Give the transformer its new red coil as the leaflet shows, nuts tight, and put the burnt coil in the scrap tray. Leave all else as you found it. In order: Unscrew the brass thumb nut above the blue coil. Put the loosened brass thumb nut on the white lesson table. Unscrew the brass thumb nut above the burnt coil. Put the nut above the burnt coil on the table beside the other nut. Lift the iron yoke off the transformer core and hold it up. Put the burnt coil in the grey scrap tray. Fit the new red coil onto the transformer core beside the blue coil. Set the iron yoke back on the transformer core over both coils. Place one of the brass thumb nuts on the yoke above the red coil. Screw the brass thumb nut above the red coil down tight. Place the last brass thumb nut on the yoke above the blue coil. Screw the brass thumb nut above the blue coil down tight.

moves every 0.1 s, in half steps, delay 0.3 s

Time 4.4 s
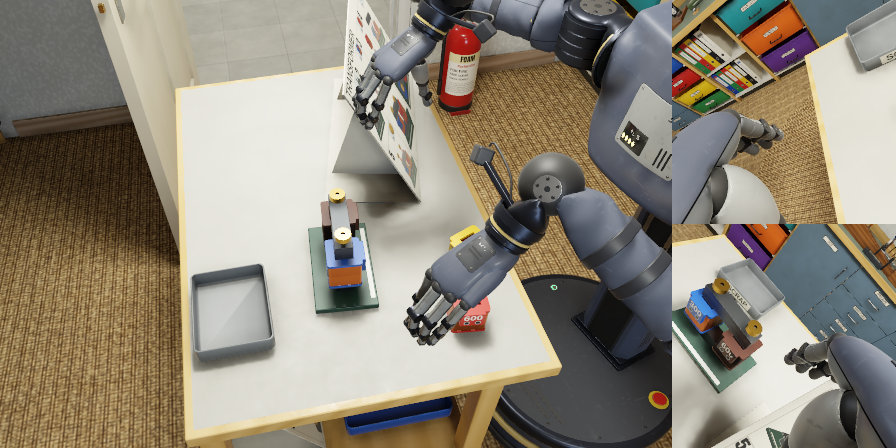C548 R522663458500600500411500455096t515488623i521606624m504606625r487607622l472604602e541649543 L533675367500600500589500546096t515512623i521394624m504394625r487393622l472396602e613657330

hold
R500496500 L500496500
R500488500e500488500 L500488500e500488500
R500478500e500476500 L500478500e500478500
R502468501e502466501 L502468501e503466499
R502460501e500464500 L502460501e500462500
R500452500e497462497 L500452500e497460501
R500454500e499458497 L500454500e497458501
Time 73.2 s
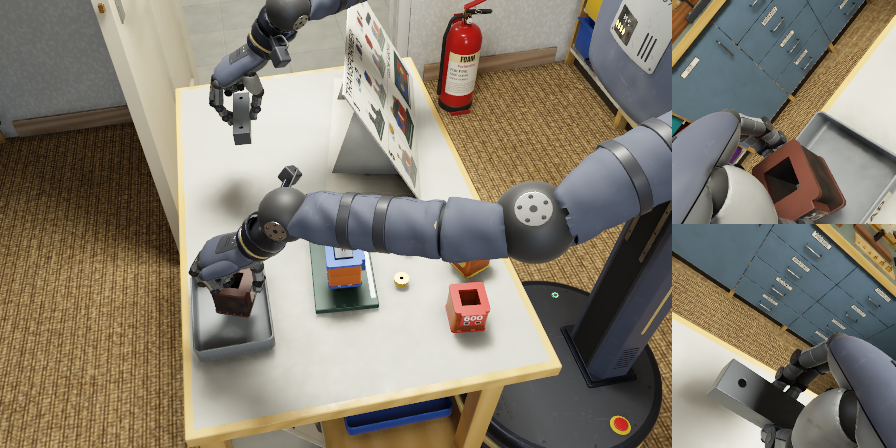C548 R451676474500600500400500490024t515526624i524565625m507566625r490543556l478542551e536632531 L454697394500600500598500482058t515489625i524417625m506417625r490457556l478458551e553633367

L504526500
L502520500t500483498i499508500m500509499
L502512500t500494500i500503500m500503500
L502506500500500500500t500501500i500499500m500499500
L502500500t500502500i500498500m500498500
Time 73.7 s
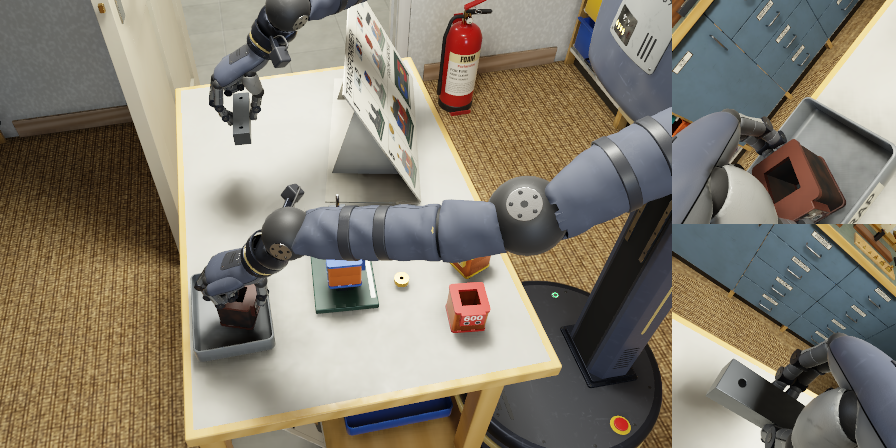C548 R451676474500600500400500490024t515526624i524565625m507566625r490543556l478542551e536632531 L454707394500600500598500482058t515489625i524417625m506417625r490457556l478458551e553637373

Lt500503500i500497500m500497500
Lt500504500i500496500m500496500
Lt500511500i500489500m500489500r500502503l500501502
Ll501502505
Lr500502507l500501504
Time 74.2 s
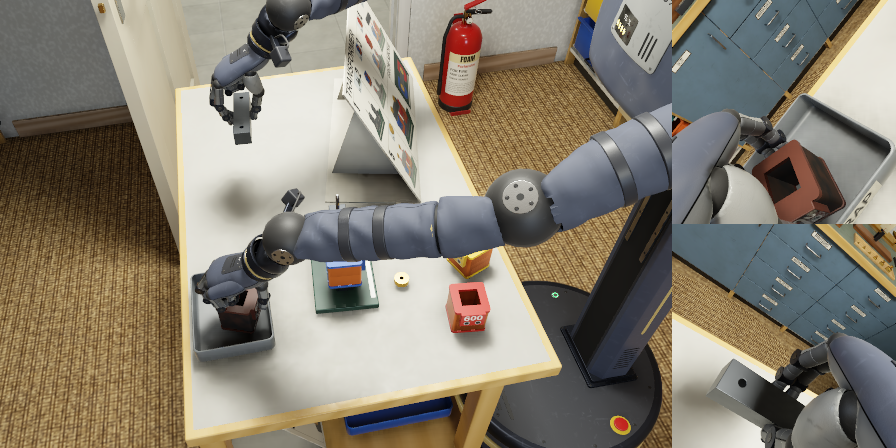C548 R451676474500600500400500490024t515526624i524565625m507566625r490543556l478542551e536632531 L454709394500600500598500482063t515492625i524414626m506414626r490457556l478458551e553637376

Lr500500504
L502486500r500500503l500500502
L502462498r500500502
L508438498500504500500r500500502l500500502
L522422498500508500500r500500502l500500502e511474424
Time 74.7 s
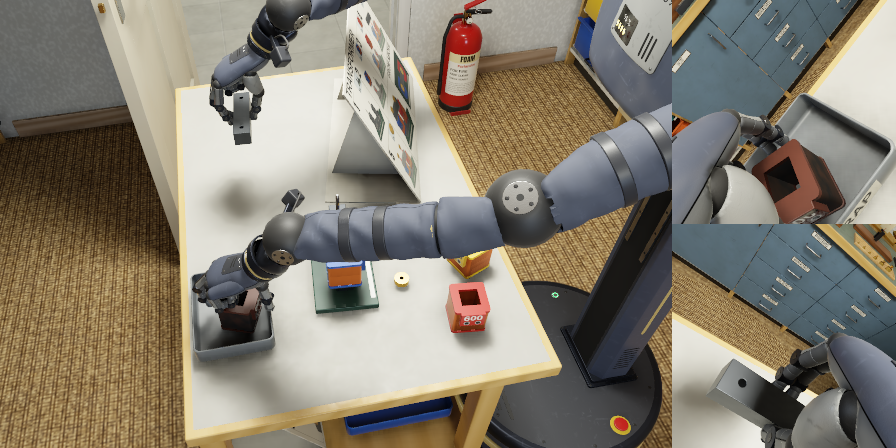C548 R451676474500600500400500490024t515526624i524565625m507566625r490543556l478542551e536632531 L454709394500600500598500482085t515503625i524404626m506404626r490459562l478460556e553637376

L544422498500518500500t500501500i500498500m500498500r500500502
L570432497500530500500
L588440497502538498500t500501500r500501501l501501501
L596446497502540498500
L600454497502540498500
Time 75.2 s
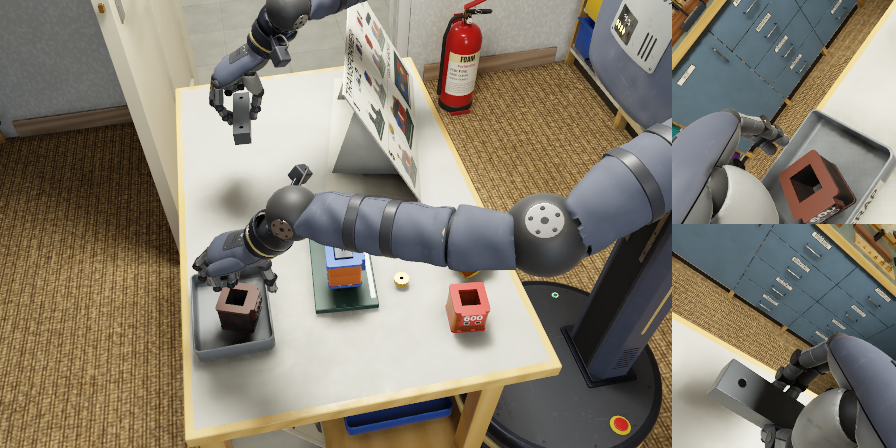C548 R451676474500600500400500490024t515526624i524565625m507566625r490543556l478542551e536632531 L459694394500600499597500475086t515504625i524403626m506403626r490459565l478460559e556633360

L604466497500542498500e557488428
L608482499500542498500e557490436
L610496499502542498500e558496444
L610508497502542498500e558500452
L606516495502542498500e558502458
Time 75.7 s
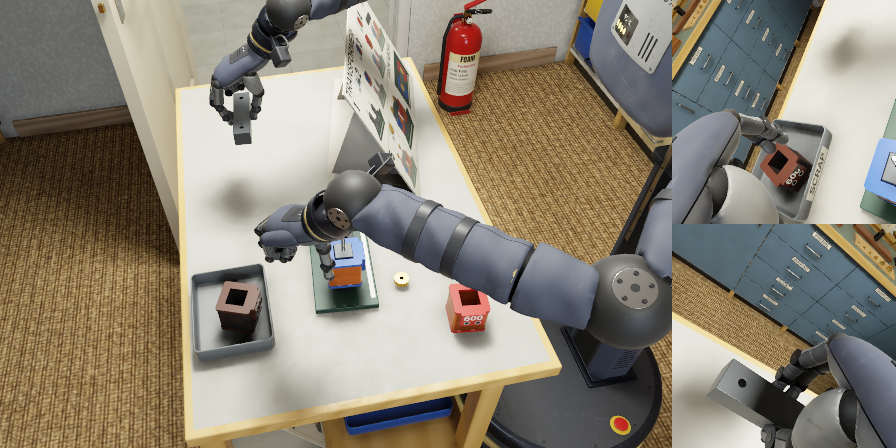C548 R451676474500600500400500490024t515526624i524565625m507566625r490543556l478542551e536632531 L484680393499600499582500442088t515505625i524401626m506402626r490460566l479461560e571630336

L606526497500542498500e556502464
L604530499500540498500
L604532499502540498500
L604532497502542498500
L602532497500540498500
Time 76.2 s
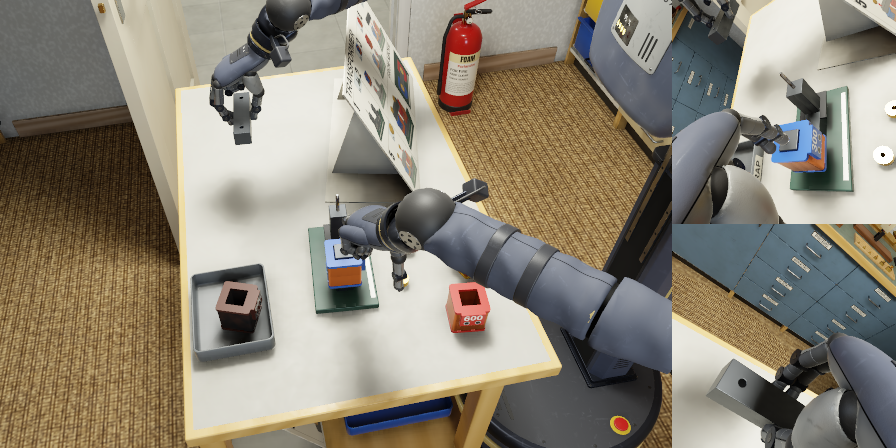C548 R451676474500600500400500490024t515526624i524565625m507566625r490543556l478542551e536632531 L513683393499600499553500415088t515505625i524401626m506402626r490460566l479461560e587630323

L598530497500538500500
L582526497500532500500
L562518499500524498500
L538512500502514498500
L516504500
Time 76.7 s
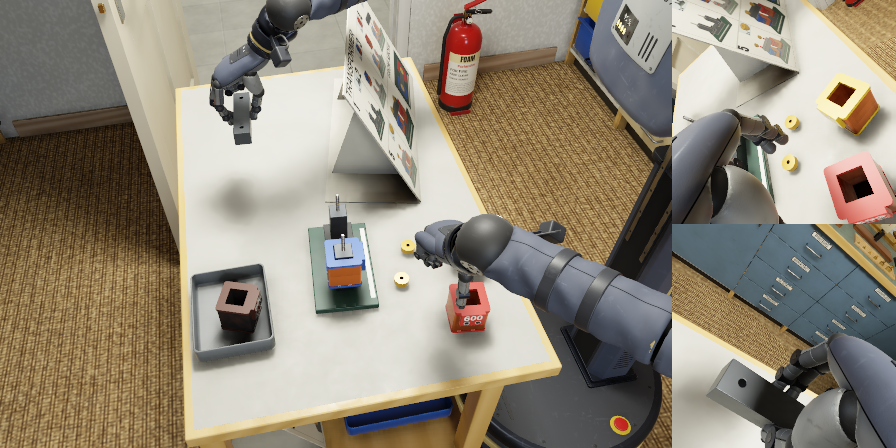C548 R451676474500600500400500490024t515526624i524565625m507566625r490543556l478542551e536632531 L538691392500600499522500402088t515505625i524401626m506402626r490460566l479461560e601630317

hold
hold
Rt503526491
hold
L500500500
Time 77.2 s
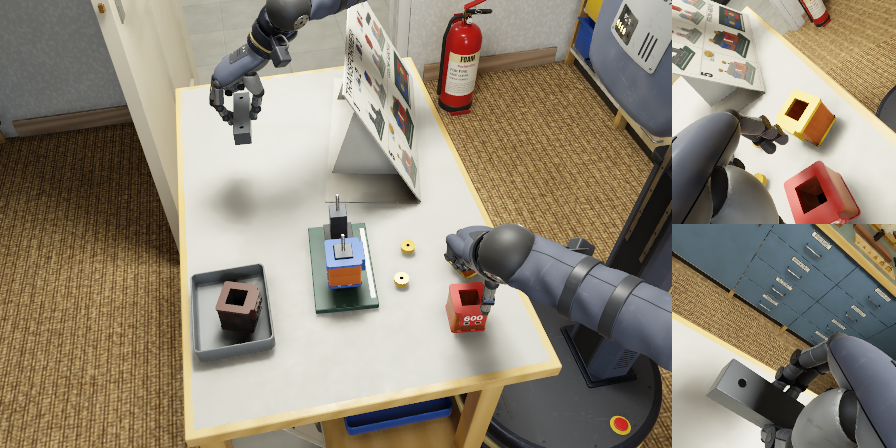C548 R451676474500600500400500490024t515526624i524565625m507566625r490543556l478542551e536632531 L550694392500600500507500400088t515505625i524401626m506402626r490460566l479461560e605630316

L500502498
hold
hold
hold
L500520502
L498540504
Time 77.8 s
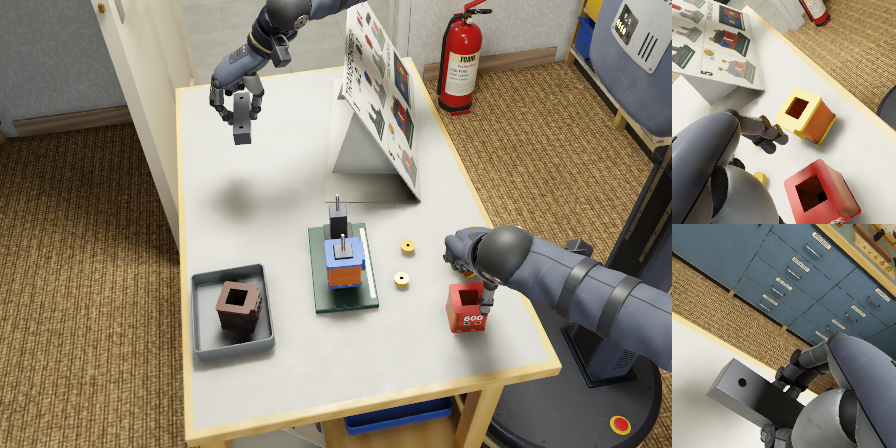C548 R451676474500600500400500490024t515526624i524566625m507566625r490543556l478542551e536632531 L549695392500600500507500400088t515505625i524401626m506402626r490460566l479461560e605630316

L498542502498502500500e490514508
L500536500e492508506
L502532500
L504532500t500497500i499504500m500503500
L502532500t500489500i499511500m500511500
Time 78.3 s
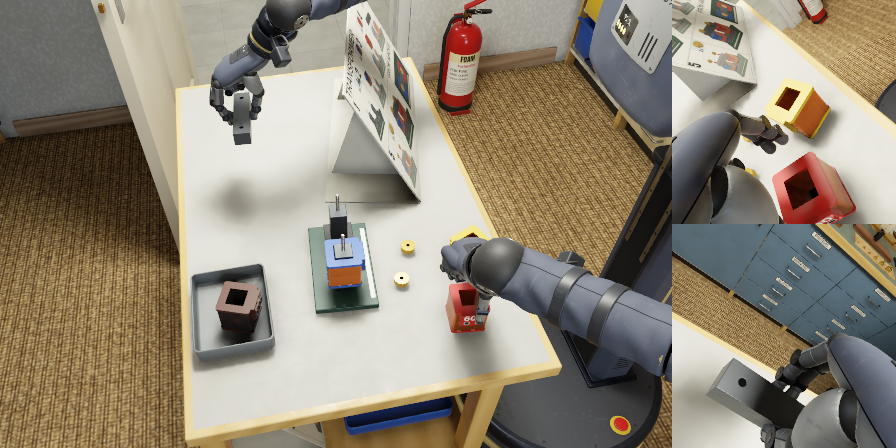C548 R451676474500600500400500490024t515526624i524566625m507566625r490543556l478542551e536632531 L549702392500600500506500400088t515505625i524401626m506402626r490460566l479461560e604633317

L502528500t500489500i500511500
L502516500t500490500i500510500m500511500
Lt500490500i500511500m500512500
Lt500490500i500511500m500512500
Lt500501500i500499500m500501500
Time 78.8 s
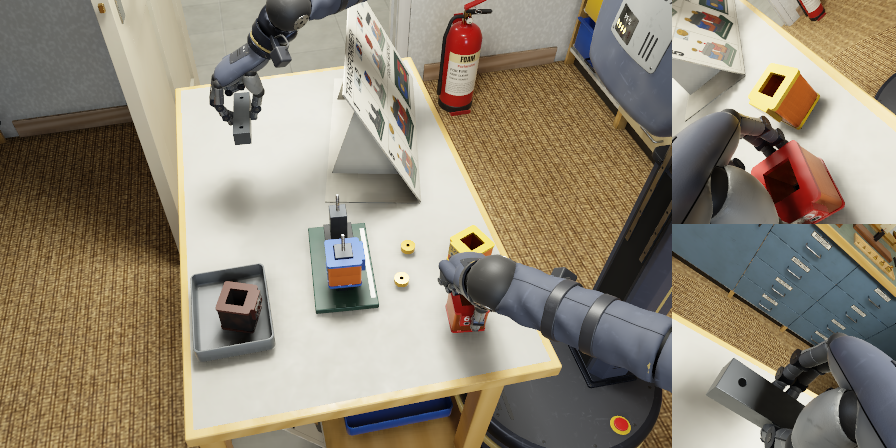C548 R451676474500600500400500490024t515526624i524566625m507566625r490543556l478542551e536632531 L549711393500600500506500400067t515494625i524412626m506412626r490460566l479461560e603636319

Lt500492499i500501499m500502498r500500499l500500499
Lt501482498i499505499m500506497r500500497l500500497
Lt501477497i499509499m500510497l501500497
Lt501480498i499510500r500500497
Lt501478497i499513499m499514498r500500497l501499497
hold
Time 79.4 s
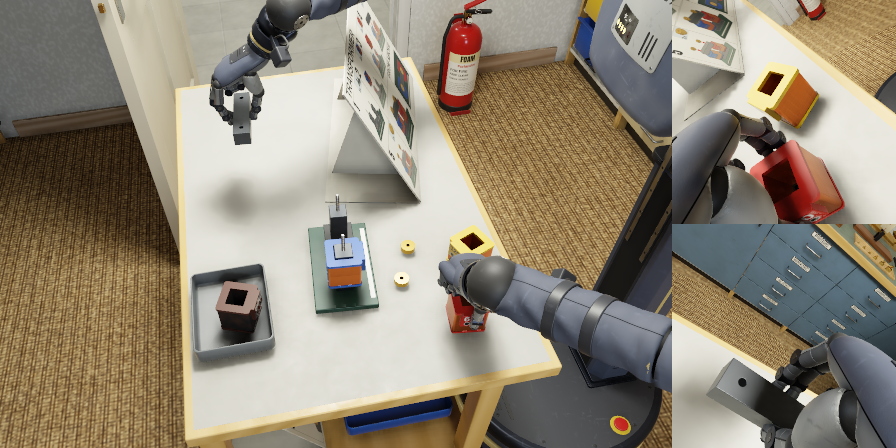C548 R451676474500600500400500490024t515526624i524566625m507566625r490543556l478542551e536632531 L549711392500600500506500400059t515491624i524417625m506417625r490460565l479461558e603636319

Lr500500497l500500498
Lt501477497m500512498r500500497l500500498
L502486500
L502462500
L494438504500494500500r500499498l500499499
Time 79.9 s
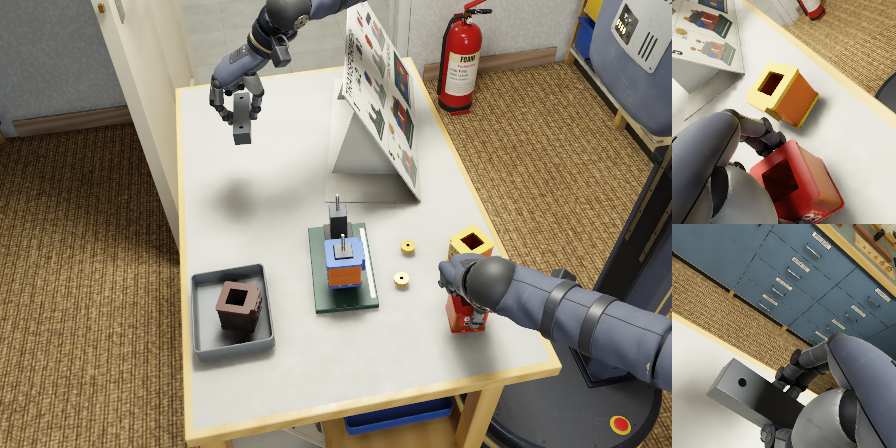C548 R451676474500600500400500490024t515526624i524566625m507566625r490543556l478542551e536632531 L549711393500600500506500400057t515490624i523418625m506418625r490460561l479460554e603636319

L484422514500484500500
L468422528500468500500
L448432542500450500500r499499499l500499499
L436438551502438500500
L432438555502434502500
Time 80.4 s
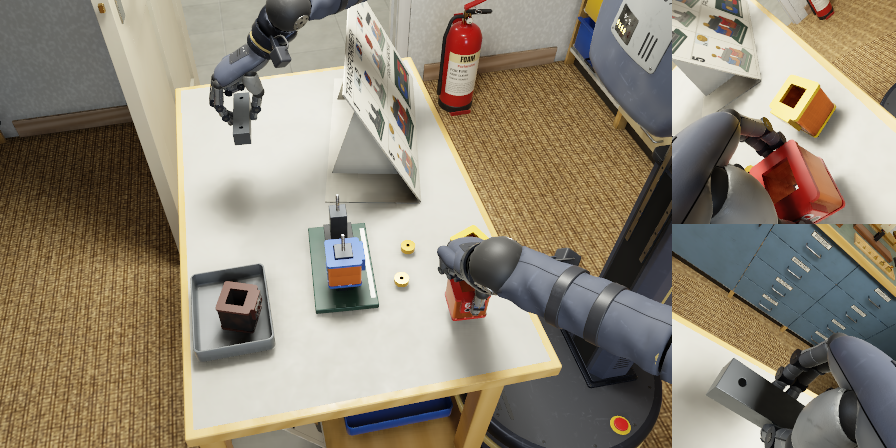C548 R451676474500600500400500490024t515526624i524566625m507566625r490543556l478542551e536632531 L547700394500600500512500401058t515490624i523418625m506418626r490460557l479459552e603632317

L432440555500434502500r500498499
L432440555500434500500
L432442557500434500500e419516559
L428444557500434502500
L425452559500434502500
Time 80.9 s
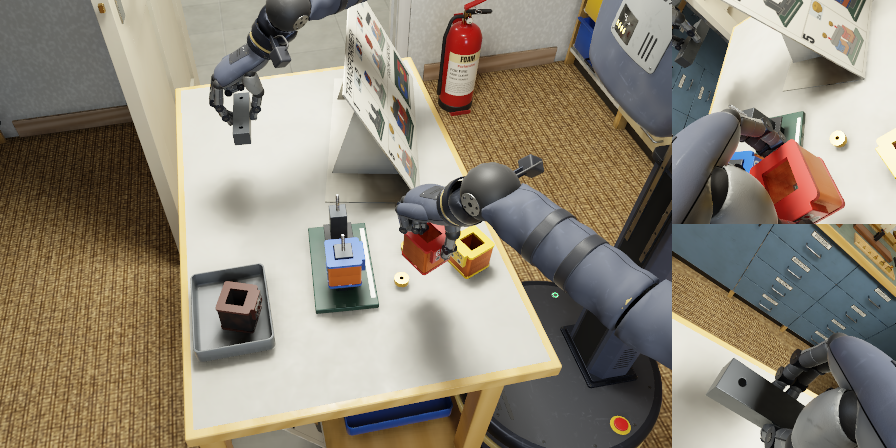C548 R451676474500600500400500490024t515526624i524566625m507566625r490543556l478542551e536632531 L529683407500600500563500422057t515490624i523418625m506418626r490458556l478458551e591634323

L423466561500432500500
L423478561498434500500
L425488559498440500500
L446510546498454500500
L474542524498474502500e486514548
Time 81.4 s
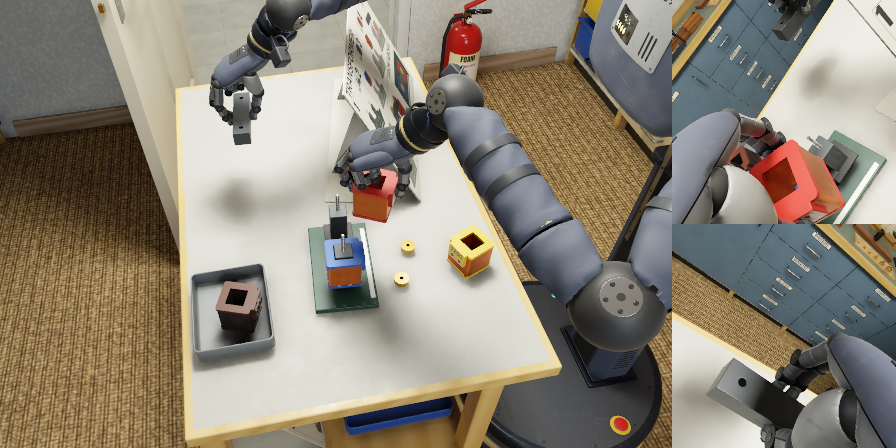C548 R451676474500600500400500490024t515526624i524566625m507566625r490543556l478542551e536632531 L509670423500600501597500474057t515490624i523418625m506418626r490457556l478458551e568639345

L494558506e504520516
L502550498e510520502
L504530496500500500500e508514500
Le504506500
hold
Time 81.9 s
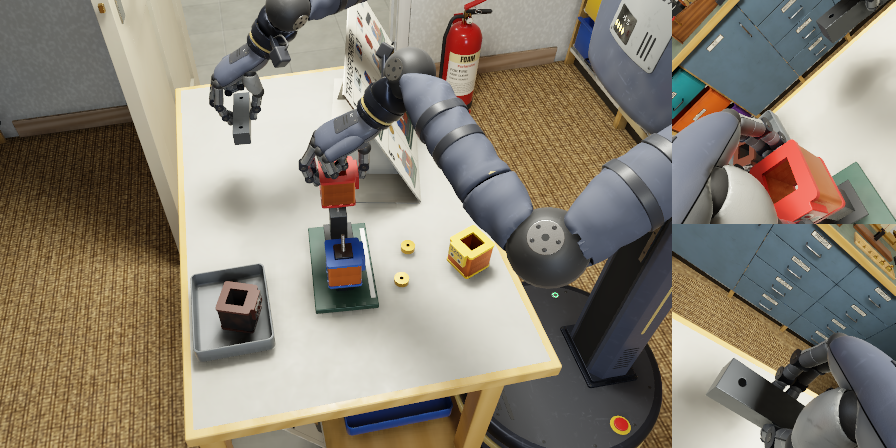C548 R451676475500600500400500490024t515526624i524566625m507566625r490543556l478542551e536632531 L496675433500600500600500509057t516490624i523418625m506418626r490457556l478458551e559642364

hold
L504498500
hold
hold
hold
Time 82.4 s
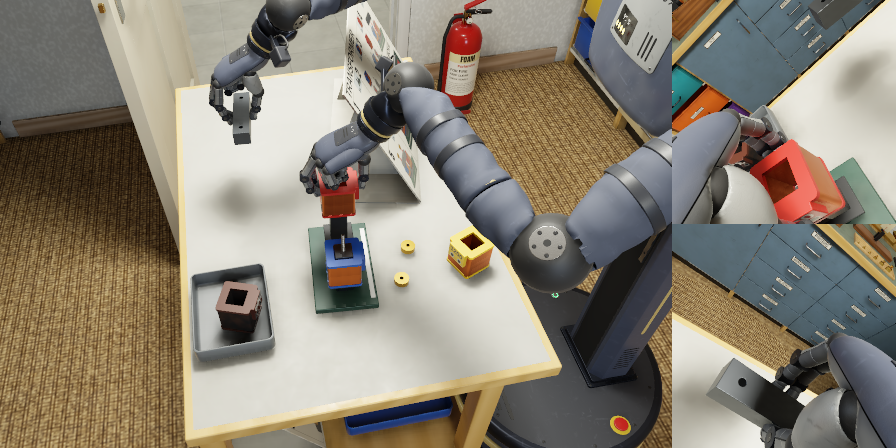C548 R451676475500600500400500490024t515526624i524566625m507566625r490543556l478542551e536632531 L496681432500600500600500509057t515490624i523418625m506418626r490457556l478458551e560643364

Lt500477497
L504494500
hold
hold
hold
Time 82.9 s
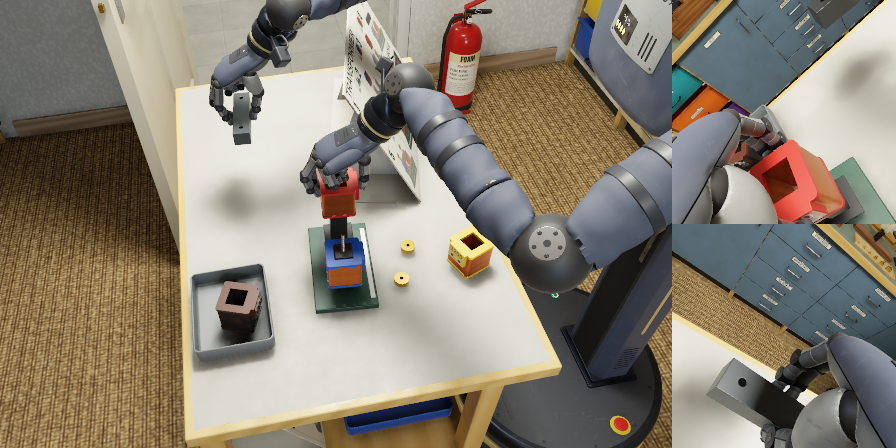C548 R451676474500600500400500490024t515526624i524566625m507566625r490543556l478542551e536632531 L496681432500600500600500509057t515490624i523418625m506418626r490457556l478458551e560643364

L502504500500498500500
L502512498
L502512498
L502508498
L504508500
L504506500
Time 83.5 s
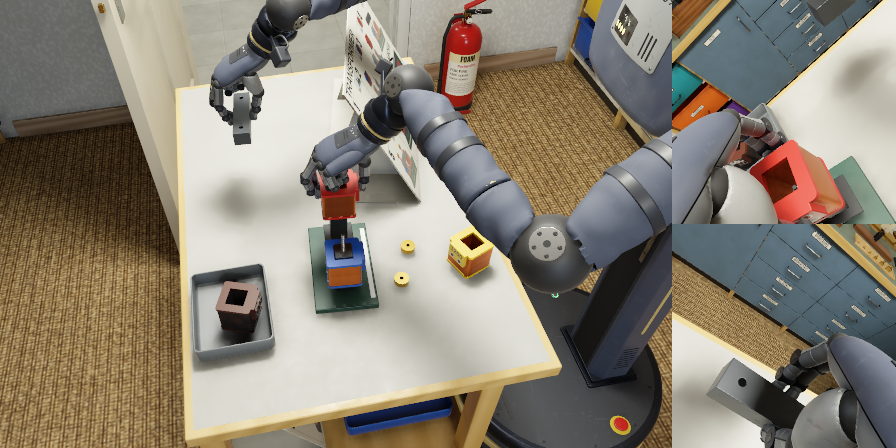C548 R451676474500600500400500490024t515526624i524566625m507566625r490543556l478542551e536632531 L496683432500600500600500510057t515490624i523418625m506418626r490457556l478458551e560644364

L502502500
hold
hold
hold
L504512500
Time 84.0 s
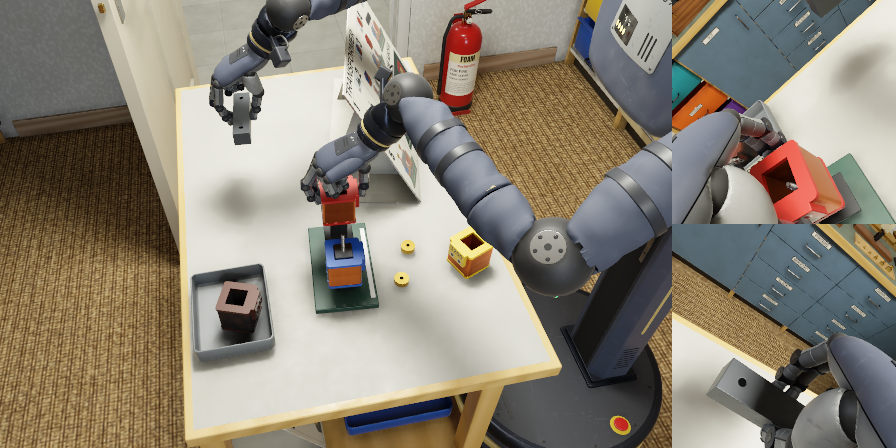C548 R451676474500600500400500490024t515526624i524566625m507566625r490543556l478542551e536632531 L496686432500600500600500510057t515490624i523418625m506418626r490457556l478458551e561645364

L504528500
L504538500
L502540500
L502534500e506510502
L504524500e504506500
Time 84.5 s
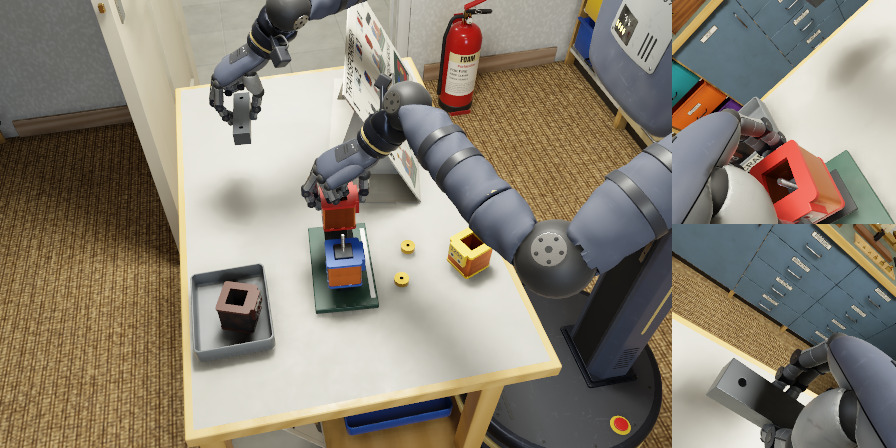C548 R451676474500600500400500490024t515526624i524566625m507566625r490543556l478542551e536632531 L496690432501600500600500510057t515490624i523418625m506418626r490457556l478458551e562647365

L504516500e504504500
L502514500t501483498i500509499m500510498e504504502
L502510500t500494500i500503500m500503500e502504502
L504506500t500501500i500499500m500499500e502502500
Lt500502500i500498500m500498500
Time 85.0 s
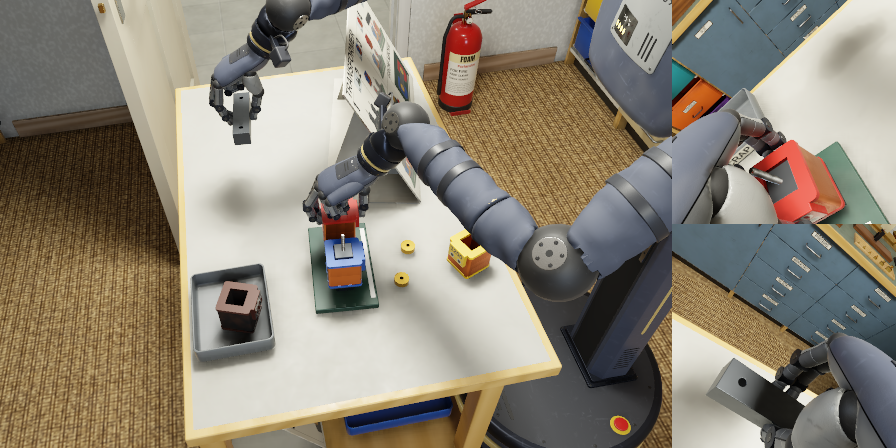C548 R451676474500600500400500490024t515526624i524566625m507566625r490543556l478542551e536632531 L496699432500600500600500510057t515490624i523418625m506418626r490457556l478458551e564650365

Lt500503500i500496500m500497500
Lt500504500i500496500m500496500
Lt500508500i500490500m500490500r500502504l500501501
Li500492500r500501504l501502505
Lr500502507l500501504
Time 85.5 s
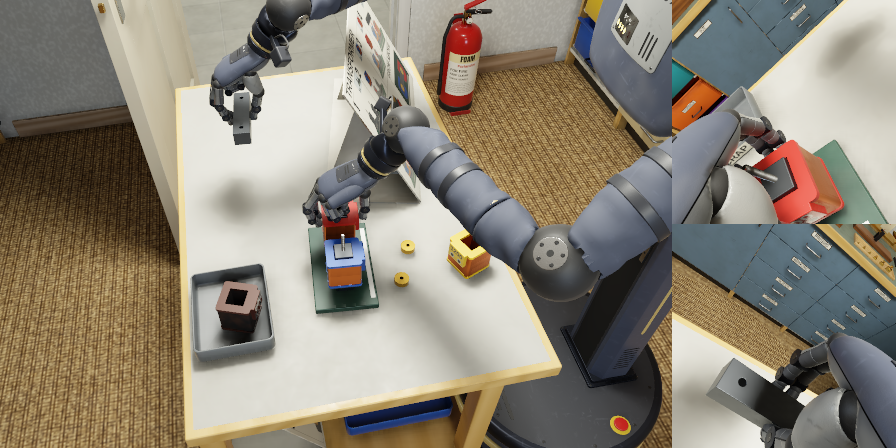C548 R451676474500600500400500490024t515526624i524566625m507566625r490543556l478542551e536632531 L496700432500600500600500510064t515494624i524414625m506415626r490457556l478458551e564650366

Ll500501503
L502486500r500500503l500500502
L502464500r500500502
L500440500r500500502l501500502
L500422498r500500502
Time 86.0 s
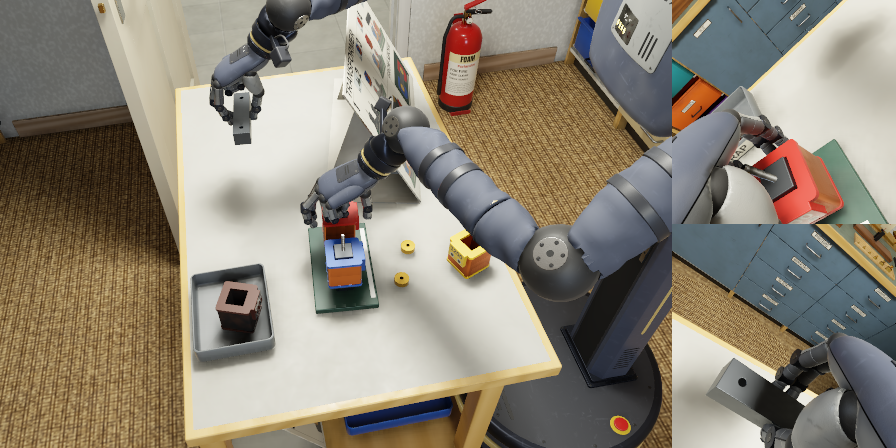C548 R451676474500600500400500490024t515526624i524566625m507566625r490543556l478542551e536632531 L496700432500600500600500510080t515501624i524406625m506405626r490460563l478460556e564650366

R510492490 L508422488l500500502
R522492474 L516436466r500500501e498474464
R538492452 L527458440e515480440
R553492434 L535476416e535490422
R563490425 L541488406l501501501e549494414
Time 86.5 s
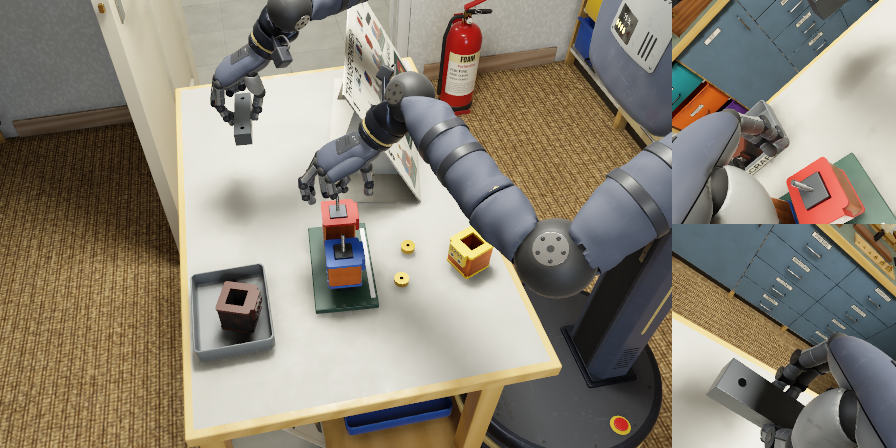C548 R452676473500600500400500490024t515526624i524566625m507566625r490543556l478542551e536632531 L497683431500600500600500510081t515501624i524406625m506405626r490459566l478460558e561645363

R565490423 L543492402e557490414
R565492425 L543492404e563484417
R565492425 L543492406e567480421
R565492423 L541490406e571474425
R565492423 L541492404500498500500e577470429
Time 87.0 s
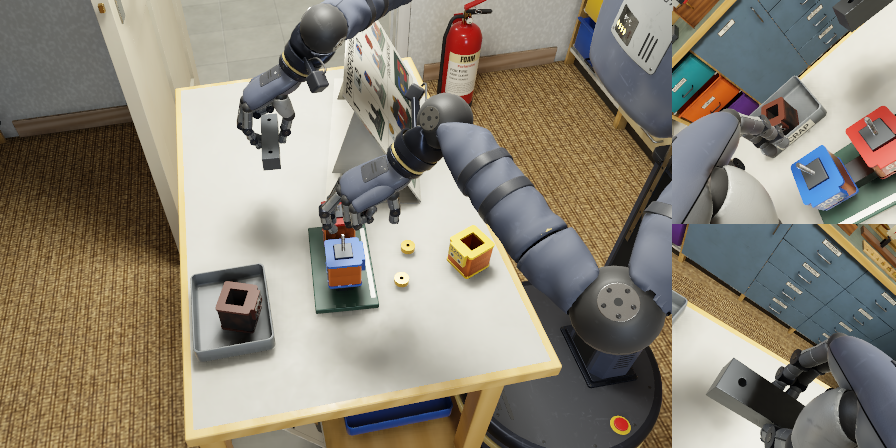C548 R467675455500600500400500490024t515526624i524566625m507566625r490543556l478542551e536635527 L507678407500600500600500510081t515501624i524406625m506405626r490460566l479461560e572642343

R563492423 L541492402e581464433
R565492423 L541490404
R563492427 L543490406
R559496431 L543492404
R544508448 L541492406
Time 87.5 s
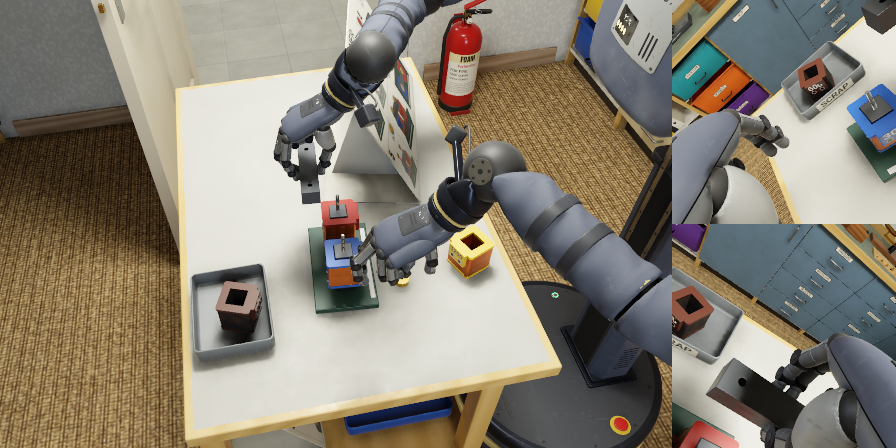C548 R485675434500600500400500490024t515526624i524566625m507566625r490543556l478542551e535639514 L518675380500600500599500510081t515501624i524406625m506405626r490460566l479461560e592634322

R522524474e504508480 L539490410
R506526496 L533492422
L525494442
L516496466
L508496486
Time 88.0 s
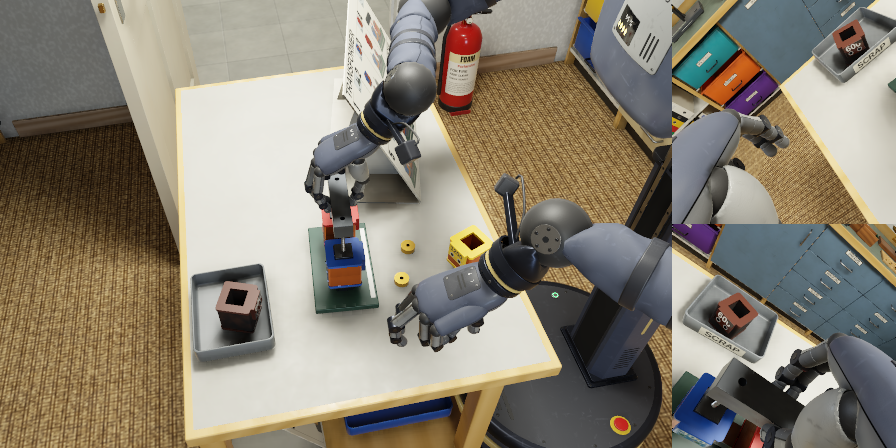C548 R496679420500600500400500490024t516526624i524566625m507566625r490543556l478542551e535642502 L529673355500600500599500510081t515501624i524406625m506405626r490460566l479461560e617620310

hold
hold
L500500502
hold
hold
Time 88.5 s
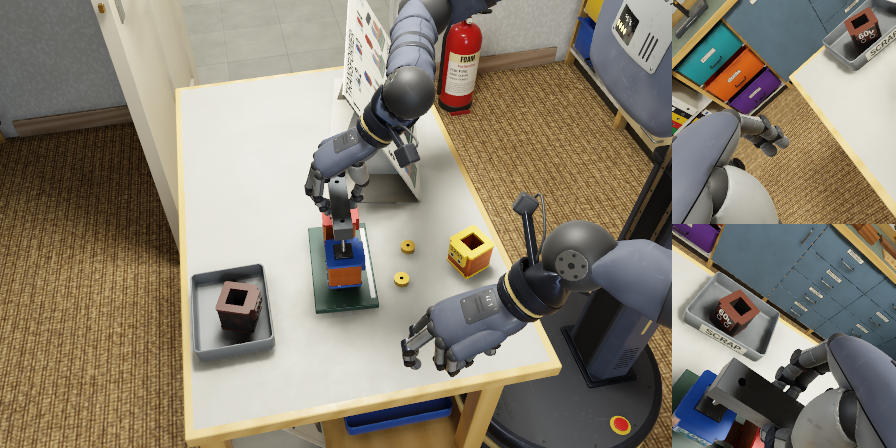C548 R496680420500600500400500490024t516526624i524566625m507566625r490543556l478542551e536643502 L532673348500600500599500510081t515501624i524406625m506405626r490460566l479461560e625613309

L500500502
R500496502
R500496502
L502500500
hold
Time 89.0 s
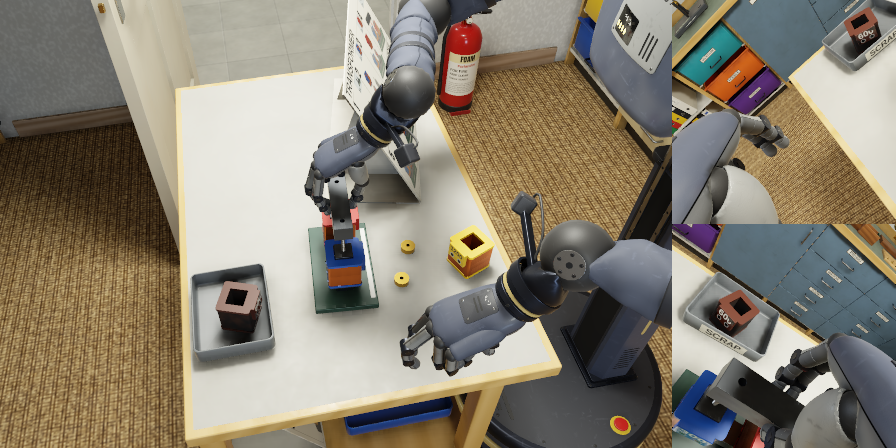C548 R496679420500600500400500490024t516526624i524566625m507566625r490543556l478542551e536643502 L531673349500600500599500510081t515501624i524406625m506405626r490460566l479461560e624614309

hold
R502500500500498500500
R504506500
R502508502
R502506502
R502502502
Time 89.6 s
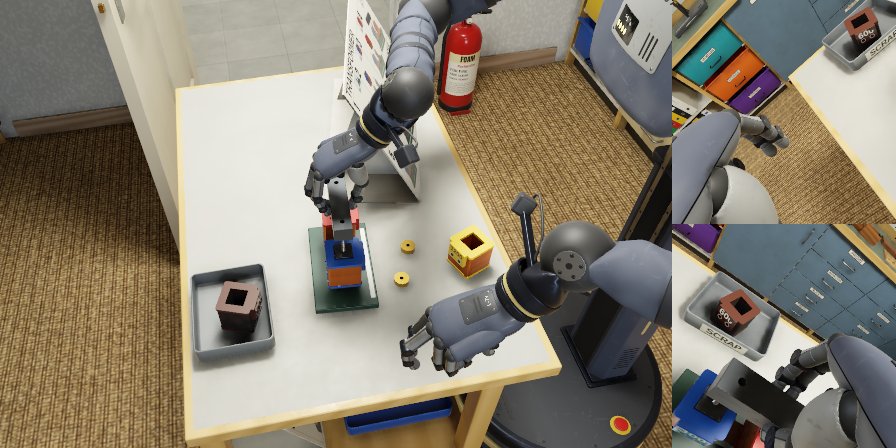C548 R496681421500600500401500489024t516526624i524566625m507566625r490543556l478542551e536643502 L531673348500600500599500510081t515501624i524406625m506405626r490460566l479461560e624614309

R502498500
hold
hold
R502508500
R502522500
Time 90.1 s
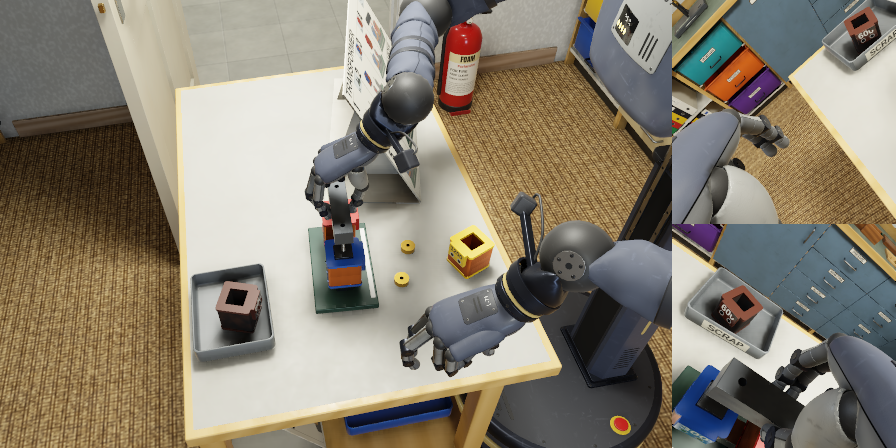C548 R496683421500600500401500489024t516526624i524566625m507566625r490543556l478542551e536644503 L531673348500600500599500510081t515501624i524406625m506405626r490460566l479461560e624614309

R502524502
R500518500
R500514500
R502514500t502520494i498490497m499491496
R502508500t500507498i499497499m500497499
